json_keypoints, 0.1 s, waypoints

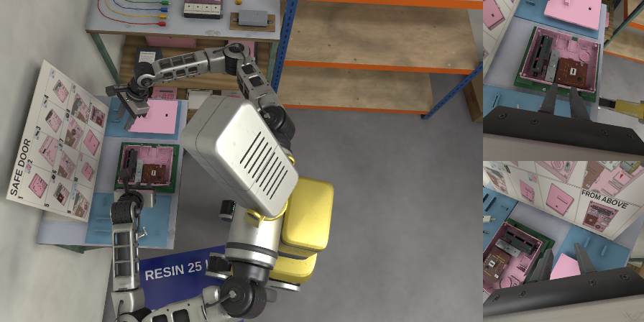R 547 -248 74, 40 44 -81, 74 -67 0, 41. L 421 -44 60, 10 -59 -80, -99 -17 0, 24. Base. Camera 79 231 1204, 4 -35 -94, -98 -20 3
{"right": {"points": [499.4, -299.8, 170.8, 524.5, -227.1, 73.7, 569.6, -267.9, 73.9]}, "left": {"points": [408.4, 26.5, 156.9, 399.2, -47.6, 60.4, 442.3, -40.2, 60.5]}, "base": [0.0, 0.0, 0.000]}

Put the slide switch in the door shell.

{"right": {"points": [500.1, -300.0, 171.3, 525.3, -227.4, 74.2, 570.3, -268.2, 74.4]}, "left": {"points": [420.1, 104.5, 155.4, 404.8, 29.7, 59.0, 457.9, 38.6, 58.8]}, "base": [0.2, 0.0, 0.001]}
